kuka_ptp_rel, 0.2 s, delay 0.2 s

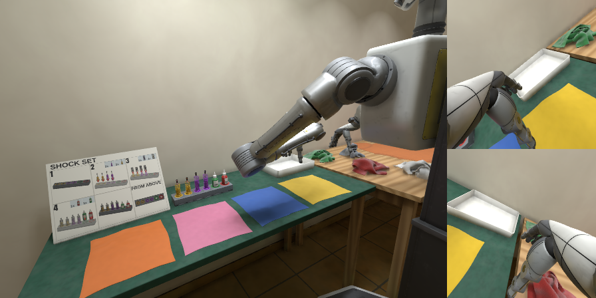R joints 30 55 -59 142 17 -88 83, 484 -175 172, 0 9 -100, 100 0 0, 104, tips 9 -10 133, 25 112 135, 6 113 135, -11 113 131. L joints 28 42 -60 139 10 -96 79, 475 121 158, 0 -9 -100, -100 0 0, 104, tips 9 10 133, 25 -112 135, 6 -113 135, -11 -113 131. Torso joints 795. Base. Camera -393 725 482, 94 -24 -25, -27 -96 -6

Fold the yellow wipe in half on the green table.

R: PTP_REL {A1 -0.04, A2 0.06, A3 0.03, A4 -0.01, A5 0.01, A6 0.09, A7 -0.01}
L: PTP_REL {A1 0.04, A2 -0.06, A3 -0.03, A4 -0.02, A5 -0.01, A6 -0.06, A7 0.01}
SET_base({forward 0.0, left -0.1, turn_left 4.38})
